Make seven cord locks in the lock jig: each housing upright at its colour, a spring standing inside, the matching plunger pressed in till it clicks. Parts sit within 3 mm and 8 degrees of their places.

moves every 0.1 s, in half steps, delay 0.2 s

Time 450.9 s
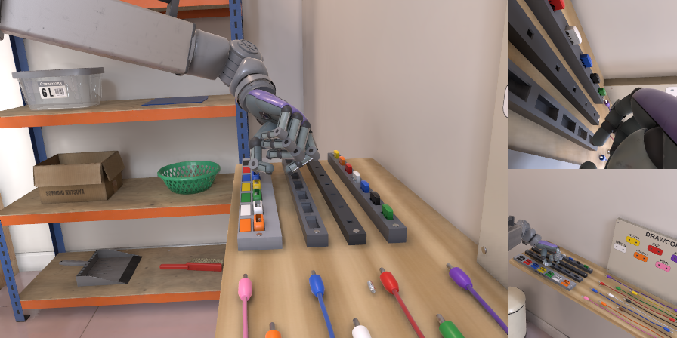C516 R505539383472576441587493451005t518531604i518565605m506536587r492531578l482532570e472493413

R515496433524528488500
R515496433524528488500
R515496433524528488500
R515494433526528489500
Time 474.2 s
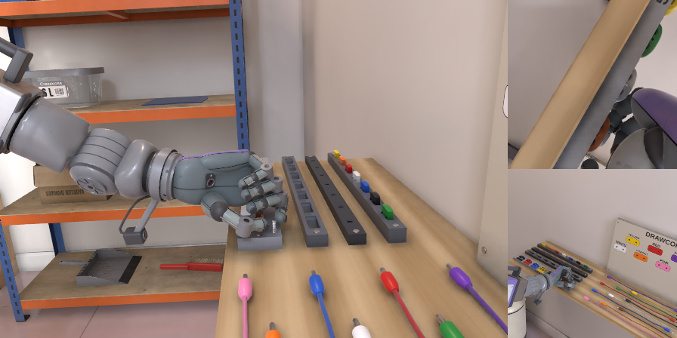C516 R503543353565524428573503568002t517534604i518565605m506536585r491531578l482532570e430513365

R501466498500498500500
R501468498i500499500
R499478497508504502500
R498490495521512507500
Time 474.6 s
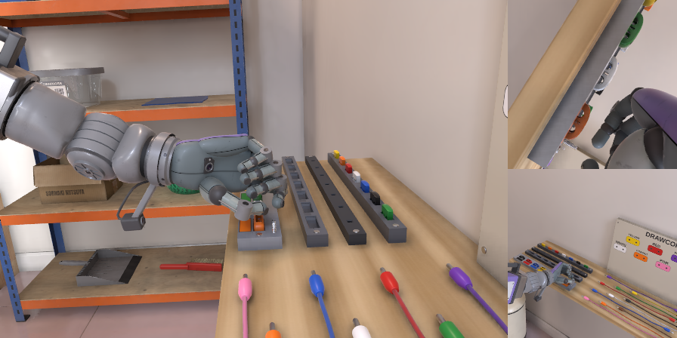C516 R503538353565524428573503568000t517534604i518562604m506536587r491531578l482532570e430508365

R499496493531518509500
R500500491535520511500
R500500491535520511500
R500500491534520513500
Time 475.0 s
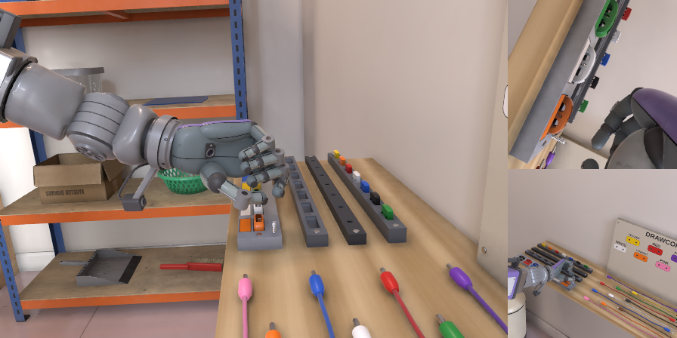C516 R503536352560535428577498563000t517534604i518562605m506536587r491531578l482532570e431503365

R500498491535520511500
R500500491535520511500
R500500491535520511500
R500500491535520511500
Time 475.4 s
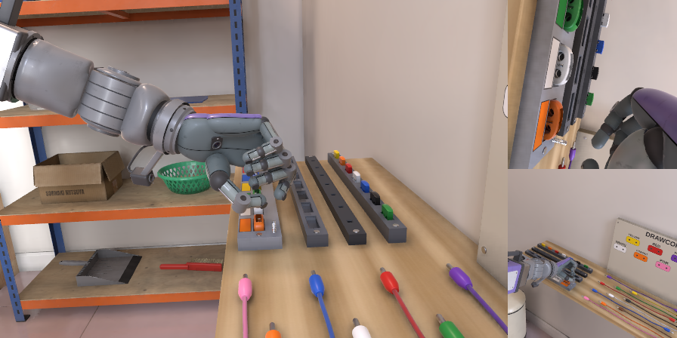C516 R503537351548553430585493553000t517534604i518562605m506536587r491531578l482532570e434497364

R500500491535520511500
R500500491535520511500
R500500491535518511500
R500500491535518511500
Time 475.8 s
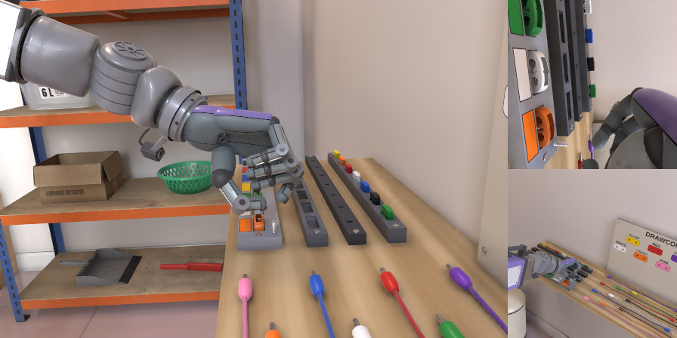C516 R502538350532574441592489537000t517534604i518562605m506536587r491531578l482532570e438492362

R500500491535520511500
R500500491535520511500
R499500493535520511500
R500500491535520511500
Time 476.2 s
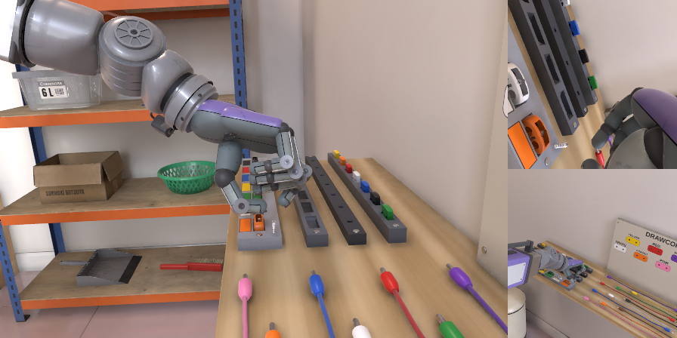C516 R502539348519588457597490522000t517534604i518562605m506536587r491531578l482532570e443487358

R500500491536520512500
R498502490535518511500
R497500492535518511500
R500500491534520513500
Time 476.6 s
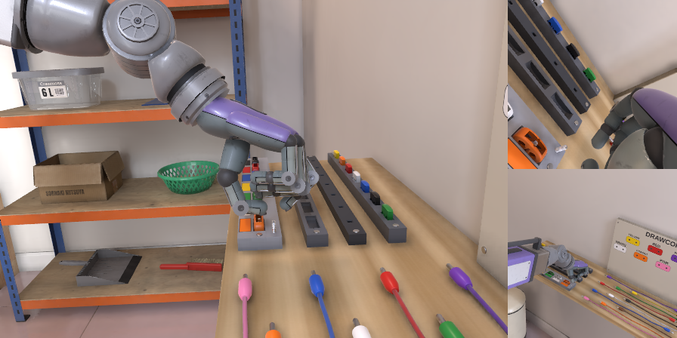C516 R502540348507597477600495506000t517534604i518562605m506536587r491531578l482532570e447484352

R499502493527516509500
R500508496513508505500
R498508499
R498504499
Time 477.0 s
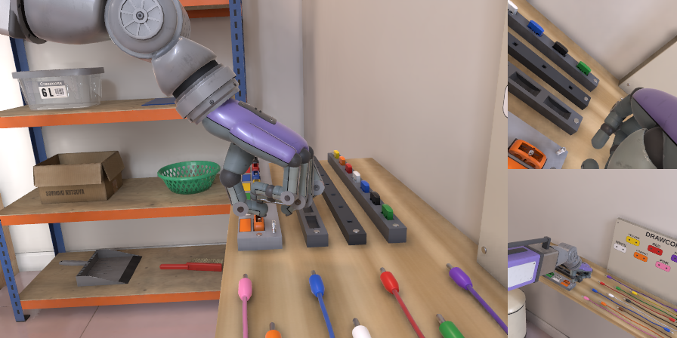C516 R502540347497600499600503493000t517534604i518562605m506536587r491531578l482532570e451482346

hold
hold
R499498502
R500504518t500502500
R499510533t500502499i500497499m500499498r500500498l501500499
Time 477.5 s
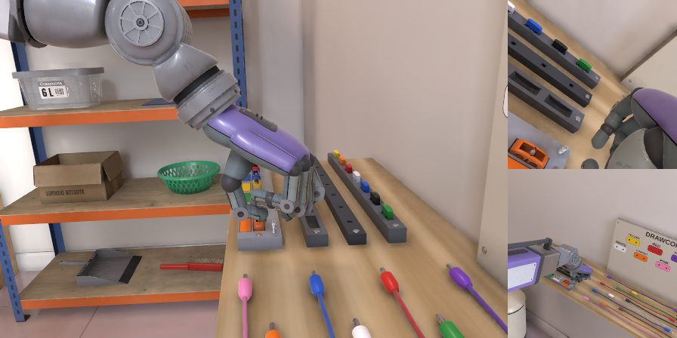C516 R502541347497600500600503492000t517534604i518562605m506536587r491531578l482532570e451483346

R498516530t500501500i500499500m500501500r500500499l500500501
R498520517t500500499i500499499m500501500l500500501
R499516506t500502499i500498499m500499498r500499497l501500499
R499512502t500501500i500499500m500500501r500499500l500500501
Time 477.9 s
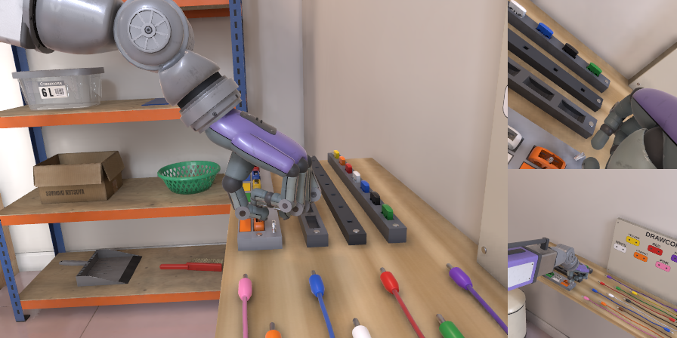C516 R502543352497600500600503492000t517535604i519560604m506536586r491531578l482532570e451485350

Rt500501499i500498499m500499499r500500498l501500499
Rt500500501i500500501m500501502r500500501l500501502
hold
hold
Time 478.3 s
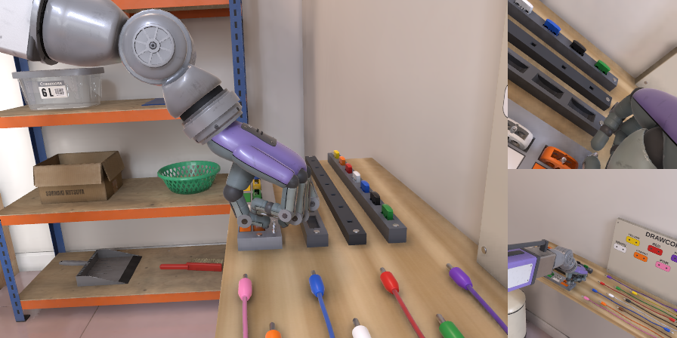C516 R502546353497600500600503493000t517536604i519559604m506536586r491531577l482532570e451487350

hold
R499496497
R499494497
hold
R496500498
hold
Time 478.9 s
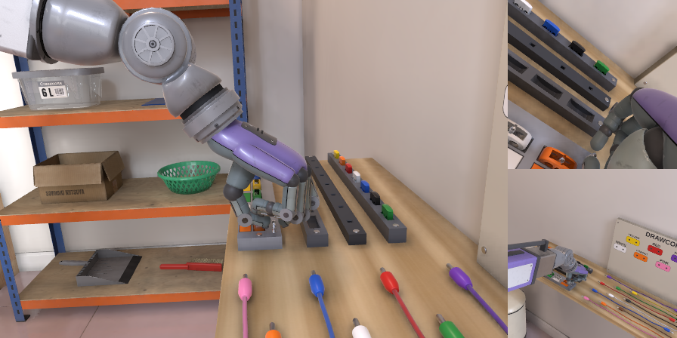C516 R502546353497600500600503493000t517536604i519559605m507536587r491531578l482532571e451487350

R498502499
hold
hold
hold
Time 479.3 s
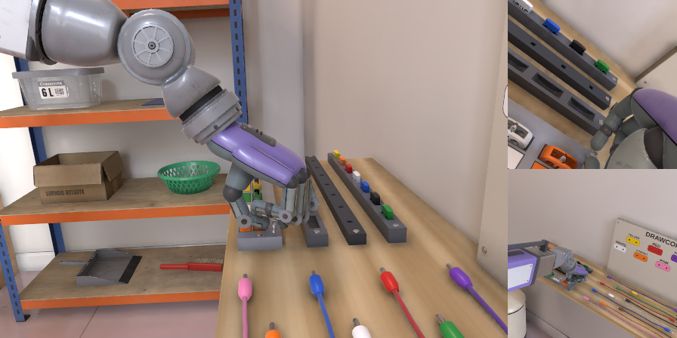C516 R502546353497600500600503493000t517536604i519559605m507536587r491531578l482532571e451487350

Rt500501499i500499499
Rm500499499r500500498l501500499
Rt500501500i500498499m499500500r500500499l501500500
Ri500499500m500500499
Rm500500499r500500499l501500500
Rr500500498l501500499
Rm500500501r499500500l500500501
Rt500501499i500498499m500499500r500500499l501500500
Rt500502500i500497499m500500501r500500501l500500501
Rt500504500i501495499
hold
Rt500500499i500499499r500500499
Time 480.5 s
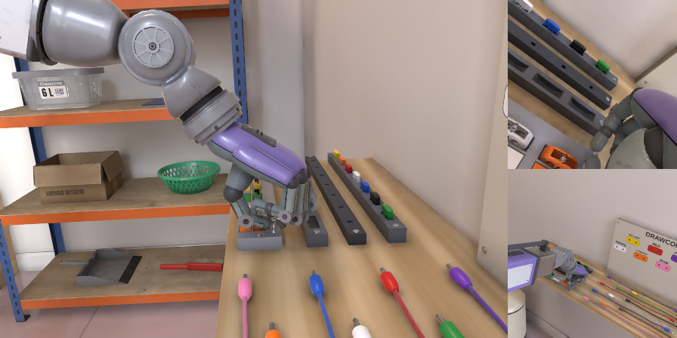C516 R502546353497600500600503493000t517538604i519557603m506536586r491531578l482532570e451487350

Rm500500498r500500498l501500499
Ri500500499r500499497l501500498
Rt501501499m500499497r500499497
Ri500499500r500499497
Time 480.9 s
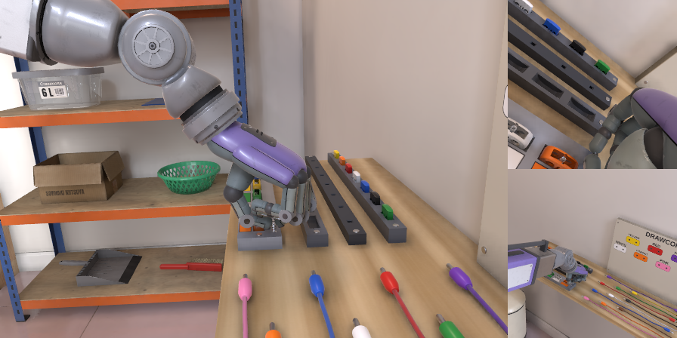C516 R502546353497600500600503493000t517539604i519555603m506536586r491531578l482532570e451487350

Rl501500499
hold
hold
R498490499m500500499
